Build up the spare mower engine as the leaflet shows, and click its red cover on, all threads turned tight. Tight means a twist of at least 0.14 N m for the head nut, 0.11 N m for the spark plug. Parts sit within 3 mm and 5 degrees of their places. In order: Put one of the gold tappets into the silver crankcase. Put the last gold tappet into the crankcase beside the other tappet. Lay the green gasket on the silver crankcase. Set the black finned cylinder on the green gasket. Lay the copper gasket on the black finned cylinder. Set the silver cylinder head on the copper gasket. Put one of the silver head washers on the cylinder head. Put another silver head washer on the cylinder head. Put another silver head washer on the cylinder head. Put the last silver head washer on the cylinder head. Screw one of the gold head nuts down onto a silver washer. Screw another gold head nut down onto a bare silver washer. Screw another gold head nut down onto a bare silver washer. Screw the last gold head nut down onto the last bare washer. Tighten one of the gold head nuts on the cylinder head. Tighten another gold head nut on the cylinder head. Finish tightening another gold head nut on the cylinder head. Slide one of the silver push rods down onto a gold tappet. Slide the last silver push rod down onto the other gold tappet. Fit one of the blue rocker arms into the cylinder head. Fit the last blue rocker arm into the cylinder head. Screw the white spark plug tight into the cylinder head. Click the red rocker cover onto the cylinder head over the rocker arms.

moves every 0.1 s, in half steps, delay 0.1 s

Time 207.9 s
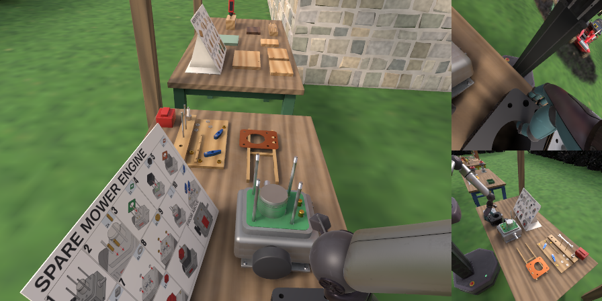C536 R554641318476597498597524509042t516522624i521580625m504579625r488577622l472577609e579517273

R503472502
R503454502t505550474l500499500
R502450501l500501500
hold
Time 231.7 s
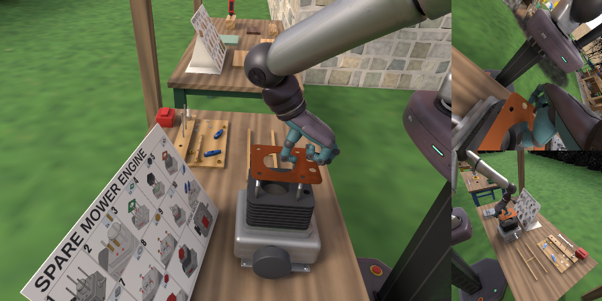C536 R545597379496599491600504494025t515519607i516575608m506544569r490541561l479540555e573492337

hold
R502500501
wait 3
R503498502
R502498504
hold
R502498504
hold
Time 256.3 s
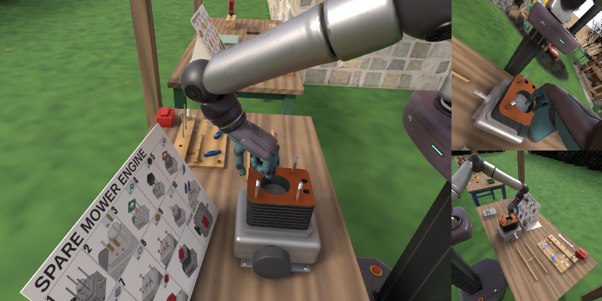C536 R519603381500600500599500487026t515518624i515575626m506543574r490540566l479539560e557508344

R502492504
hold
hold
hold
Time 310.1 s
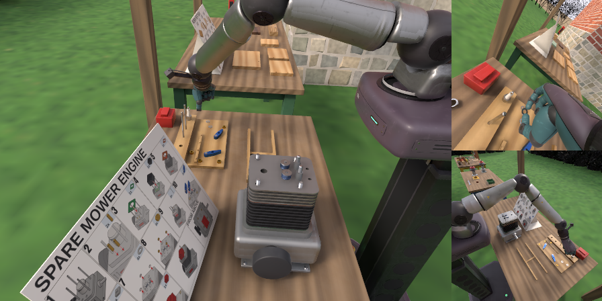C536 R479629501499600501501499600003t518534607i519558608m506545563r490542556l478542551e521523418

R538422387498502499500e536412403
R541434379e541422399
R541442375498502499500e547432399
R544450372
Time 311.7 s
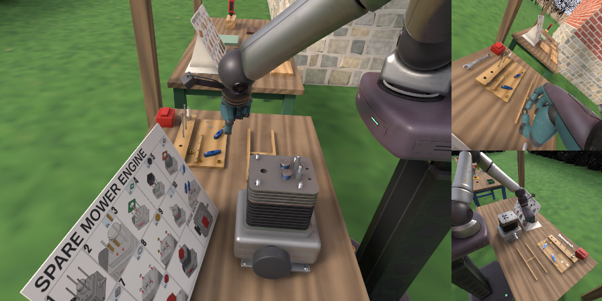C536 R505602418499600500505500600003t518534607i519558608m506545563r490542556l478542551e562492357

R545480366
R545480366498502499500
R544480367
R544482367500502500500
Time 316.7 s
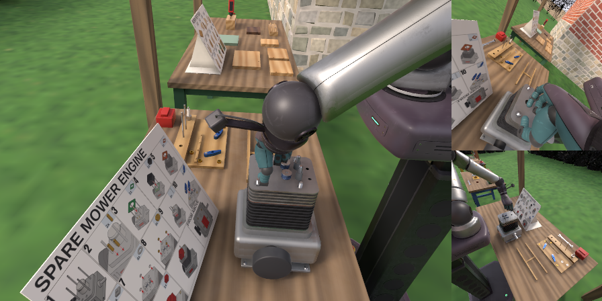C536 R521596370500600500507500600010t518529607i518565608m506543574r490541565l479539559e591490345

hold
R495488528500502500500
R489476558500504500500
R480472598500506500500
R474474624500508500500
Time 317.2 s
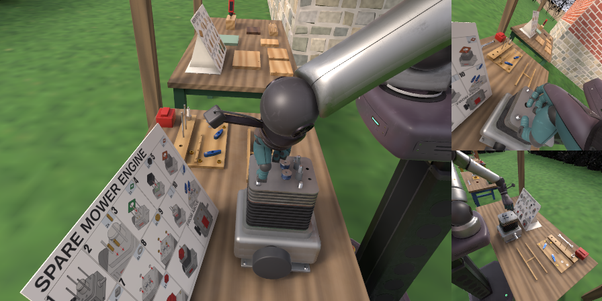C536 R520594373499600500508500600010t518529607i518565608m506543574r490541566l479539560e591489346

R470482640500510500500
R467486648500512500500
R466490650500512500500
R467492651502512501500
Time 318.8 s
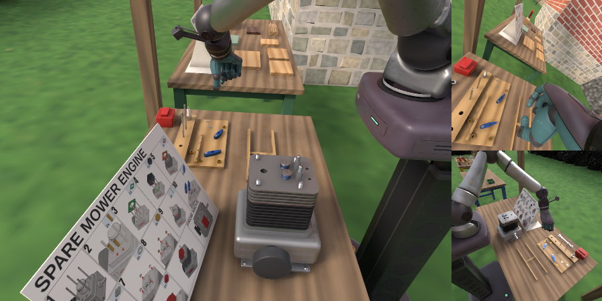C536 R498591465501600500531500595010t518529607i518565608m506543574r490541566l479539560e542491382

R470524647502512501500
R468532646500512503500
R470542643500510503500
R471554639499510502500
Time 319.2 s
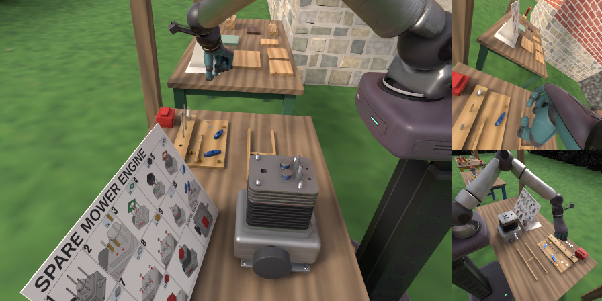C536 R492594488501600500537500593010t518529607i518565608m506543574r490541566l479539560e531500399

R475574626500508500500
R476592610502508501500
R484614582502506501500
R489630554
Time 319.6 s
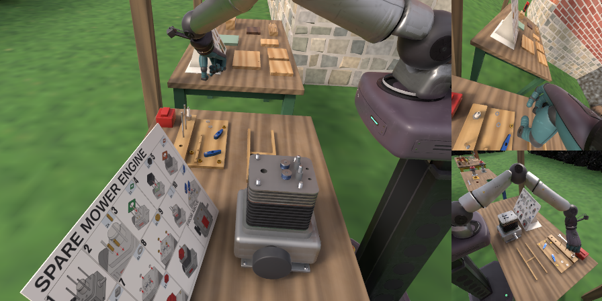C536 R487605509501600500542500591010t518529607i518565608m506543574r490541566l479539560e524513418

R495642528
R499648512
R500646503
R503636500
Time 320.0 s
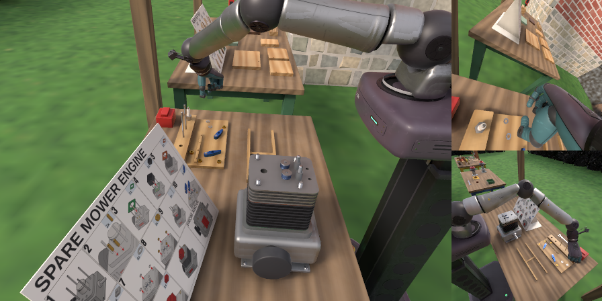C536 R486627516501600500543500590010t518529607i518565608m506543574r490541566l479539560e521531427

R503610500
R503582500
R501548498
hold
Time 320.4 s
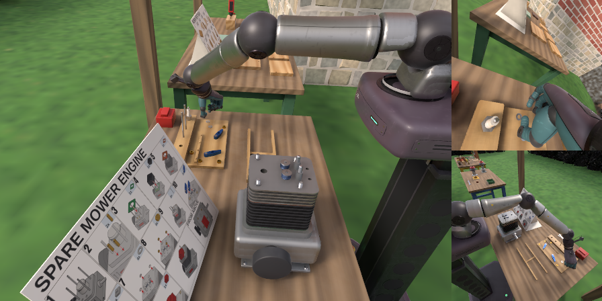C536 R486646516501600500543499590010t518529607i518565608m506543574r490541566l479539560e521545431

R503508500
hold
hold
hold
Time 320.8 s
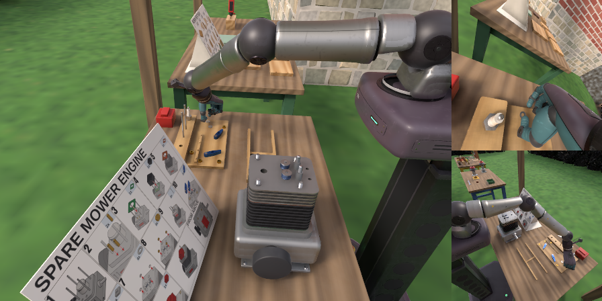C536 R486650516500600501543499590010t518529607i518565608m506543574r490541566l479539560e521548432

hold
hold
R501496498
hold
hold
R502498497
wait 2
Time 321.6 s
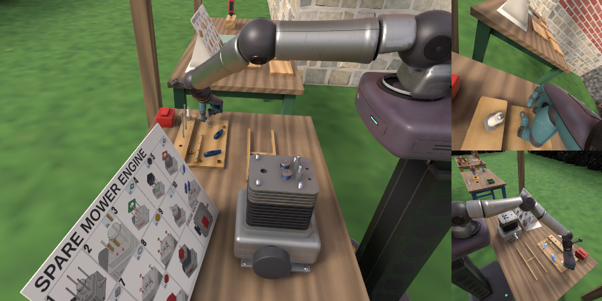C536 R486649516500600501543499590010t518529607i518565608m506543574r490541566l479539560e521548432

hold
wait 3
R502510501
R502522501497502500500
R503526500
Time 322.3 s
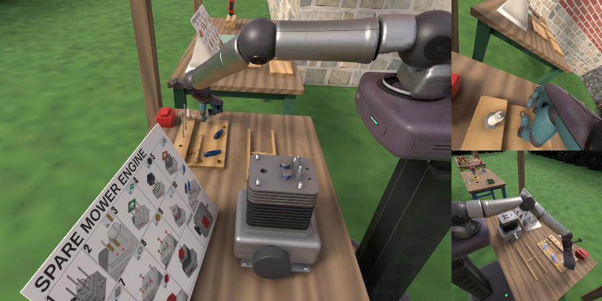C536 R486650516500600501543499590010t518529607i518565608m506543574r490541566l479539560e521548431

R501522498
R501512498
hold
hold
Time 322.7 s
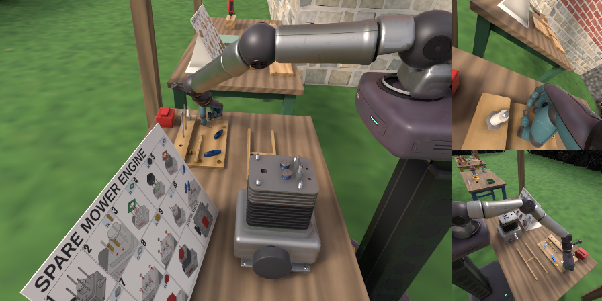C536 R486653516500600499544501590010t518529607i518564607m506543574r490541566l479539560e522551433

Ri499501501
hold
Rt499500500
Rt500505500i501496501
hold
Ri500495501
Rt500502500i500495500
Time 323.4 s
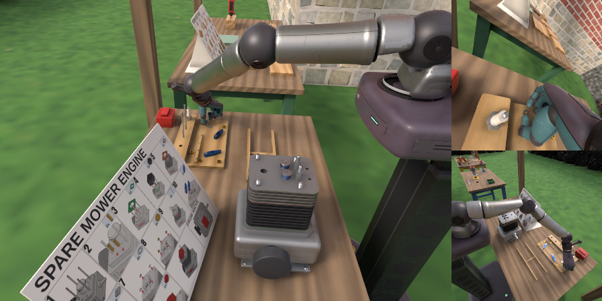C536 R486653516500600500544500590005t518532607i518562608m506543574r490541566l479539560e522551433

Ri500495500
Rt500498500i500499500
Rt500500498i500498499r500500499l500500499
Rt501503497i501497498m500500497r500500497l500500497
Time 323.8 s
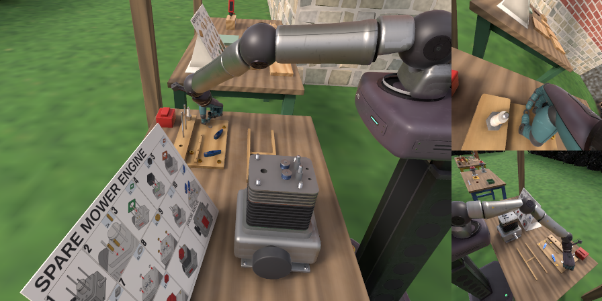C536 R486653516500600500544500590003t518533607i518559608m506543574r490541566l479539560e522551433

Rt500506497i501494497
Ri501494498m500500497r500500497
R501498498m500500497r500500497l501500498
R501494498m500500497l501501498
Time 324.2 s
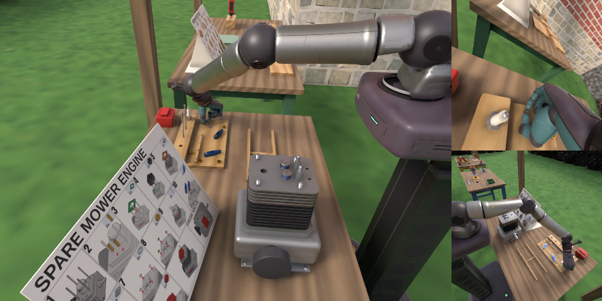C536 R486653516500600500544500590003t518533606i518559607m507544571r491541563l479539557e522551433

R501488498m500500497r499500497l501501498
R501482498m500500497r499500497l500500498
R503472500
R503464500m500500497r500501497l500500498
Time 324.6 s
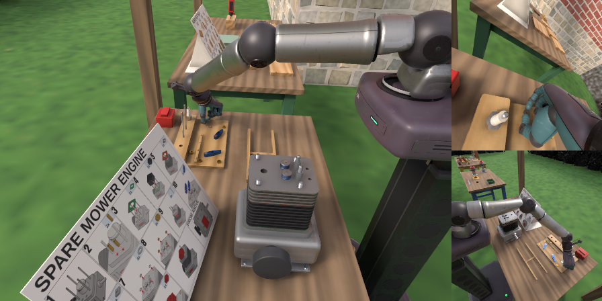C536 R486652516500600499544501590003t517533606i518559608m507544567r490540560l479540554e522550433

R503464500
hold
Rm500501498r500501498l500501499
hold
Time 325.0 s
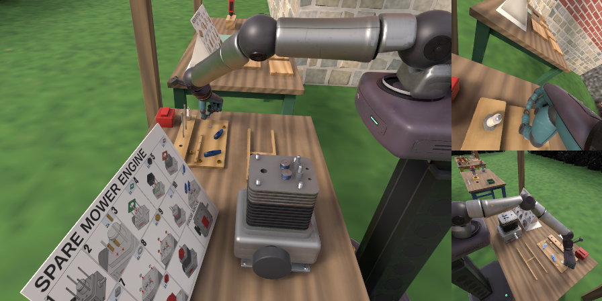C536 R486647516500600499544501590003t517533606i518559608m507544564r490541557l479540552e521546432

hold
R501468498
R500436500
R500396500
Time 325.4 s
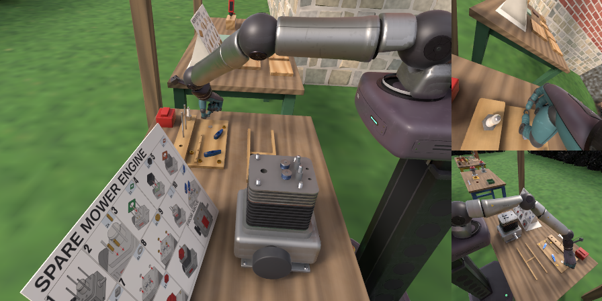C536 R486646516500600499544501590003t517533606i518559608m507545563r490542556l478541552e521545432

R503374500
R503360500
R503354500
R503352500
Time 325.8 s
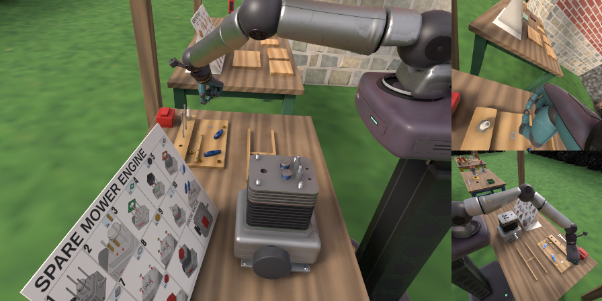C536 R486628516500600499544501590003t517533606i518559608m507545563r490542556l478541552e521531428

R502352497
R506352492
R511358481500502500500
R521384449500506500500
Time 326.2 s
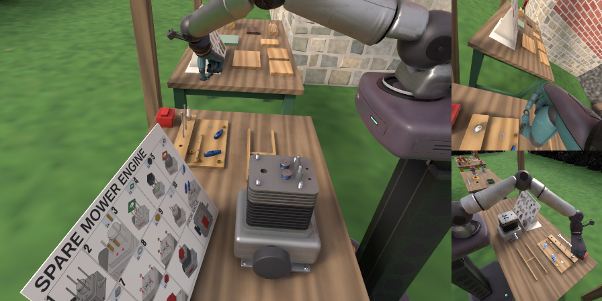C536 R486605516500600499544501590003t517533606i518559608m507545563r490542556l478541552e524515425

R533416415500512500500
R543452386501514498500
R549476371501516498500
R554492364501518498500
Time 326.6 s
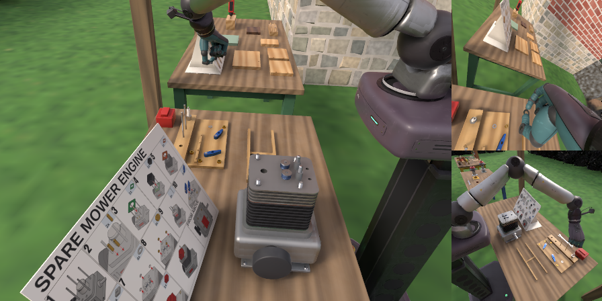C536 R490589505499600500548501588003t517533606i518559608m507545563r490542556l478541552e528502414

R553498361498518499500i502493496r500501500l500501499
R555500363498518499500
R553500361498518499500
R555500363498518499500
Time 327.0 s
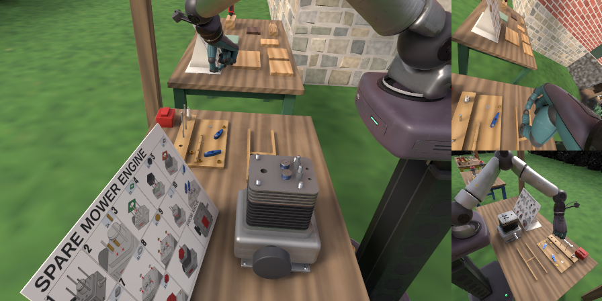C536 R498588483500600500556500583003t517533606i519558608m507545563r490542556l478542551e534496396

R555500363500520500500
R555500363500520500500
R554500364500518500500
R554498364498518499500
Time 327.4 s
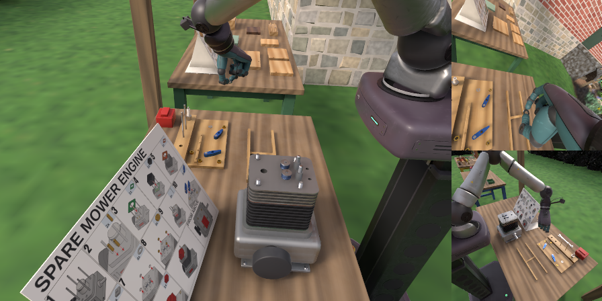C536 R506588461499600500565500576003t517533607i520558608m507545563r490543556l478542551e542491381

R554498364498518499500
R554500364498518499500
R554500364498518499500
R554500364498518499500
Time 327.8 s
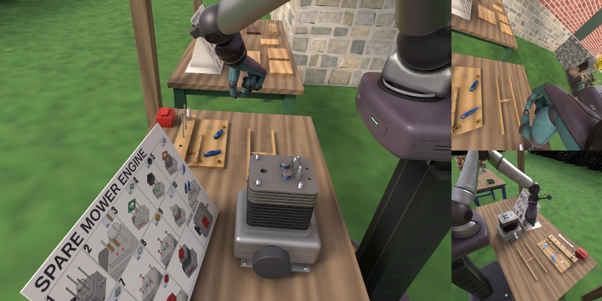C536 R514588438499600500572500570003t517533607i520558608m507545563r490543556l478542551e553488369

R554500364498518499500
R554500364498518499500t501505497
R554500364498518499500e572492453
R554498364498518499500
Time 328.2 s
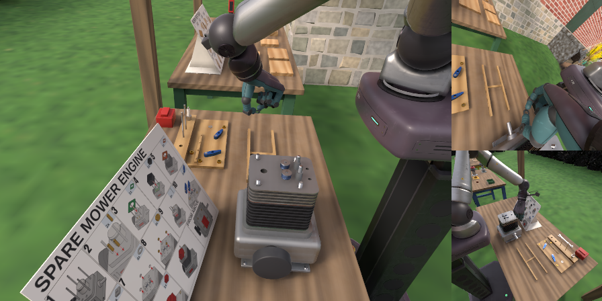C536 R523588416499600500578500562003t518533607i520558608m507545563r490543556l478542551e565485361

R554498364498518499500
R554498364498518499500
R553500366500518500500
R553502366500518500500
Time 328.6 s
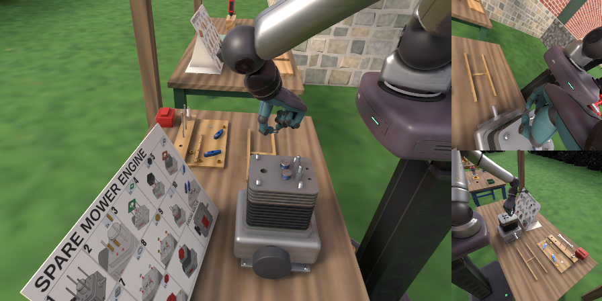C536 R531588394500600500584500554003t518533607i520558608m507545563r490543556l478542551e576484354

R550510369498518499500
R542530395498514499500
R530550426498510499500
R518556461
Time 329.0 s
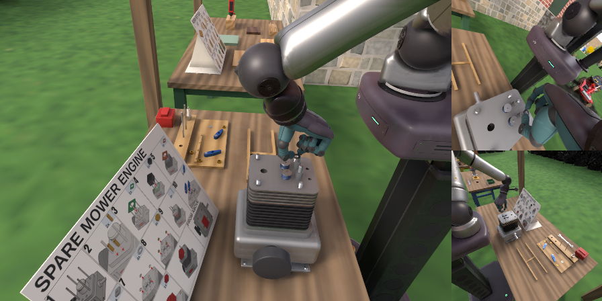C536 R539590373500600500589500546003t518533607i520558608m507545563r490543556l478542551e585485350

R509548484
R505530496
R502514501
hold
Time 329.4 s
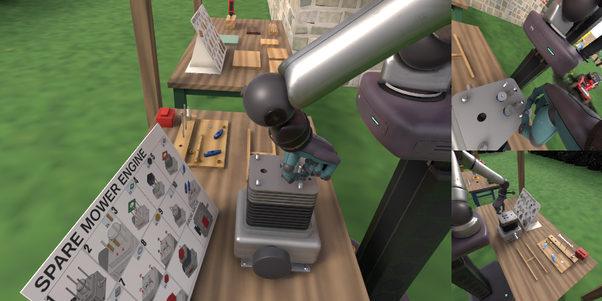C536 R541598368500600500590500544003t518533607i520558608m507545563r490543556l478542551e584489347

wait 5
R502500504
hold
hold
hold
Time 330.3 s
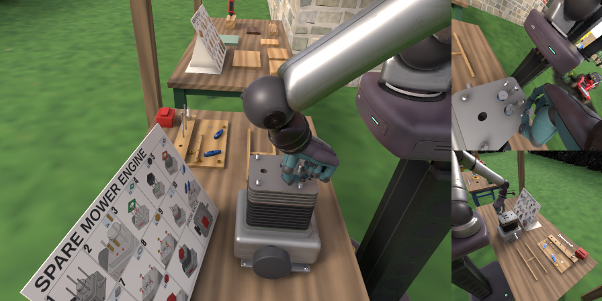C536 R541599368500600500590500544003t518533607i520558608m507545563r490543556l478542551e583490347

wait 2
R502502501t502506498i500494497
R503506500
R503512500
R503514500
